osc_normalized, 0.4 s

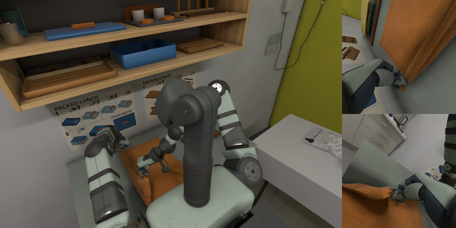R 388 29 108, 6 10 -99, 56 82 12, 0, tips 13 32 106, 18 45 106, 4 43 107, -11 38 103. L 671 52 49, 34 31 -89, -10 95 29, 0, tips 14 -32 106, 21 -44 106, 5 -43 108, -10 -38 102. Base. Camera -167 189 800, 72 -42 -55, -53 -84 -6

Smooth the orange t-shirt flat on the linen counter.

[0.001, -0.161, -0.126, -0.060, 0.036, -0.055, 1.00, 0.000, 0.000, 0.000, 0.000, 0.000, 0.000, 0.000, 0.000, 0.000, 0.000, 0.000, 0.000, 0.005, -0.049, -0.015, 0.130, -0.042, -0.013, 1.00, 0.000, 0.000, 0.000, 0.000, 0.000, 0.000, 0.000, 0.000, 0.000, 0.000, 0.000, 0.000, 0.000, 0.000, 0.000]
